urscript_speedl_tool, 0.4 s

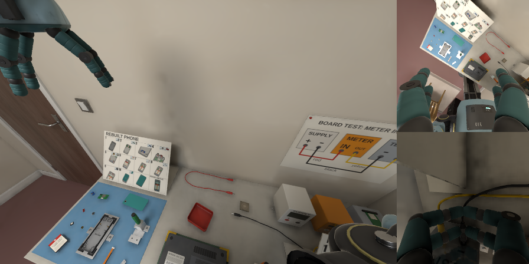R 697 696 115, 27 96 -7, -93 28 24, 0, tips 19 -5 108, 19 6 108, -19 11 108, -19 -10 107. L -257 79 268, 0 100 0, 94 0 34, 112, tips 19 66 131, 19 -66 131, -19 -66 131, -19 66 131. Base. Camera 1543, 0 61 80, 100 0 0

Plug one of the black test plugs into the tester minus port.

speedl(in_tool([0.001, 0.001, 0.003, 0.00, 0.00, 0.00]), a=5) # right
rq_move(255) # right
set_thumb([0.000, 0.000, 0.000]) # right
set_index([0.000, 0.000, 0.000]) # right
set_middle([0.000, 0.000, 0.000]) # right
set_ring([0.000, 0.000, 0.000]) # right
speedl(in_tool([0.000, 0.001, 0.000, 0.00, 0.00, 0.00]), a=5) # left
rq_move(0) # left
set_thumb([0.000, 0.000, 0.000]) # left
set_index([0.000, 0.000, 0.000]) # left
set_middle([0.000, 0.000, 0.000]) # left
set_ring([0.000, 0.000, 0.000]) # left
set_base([0.000, 0.000, 0.000])
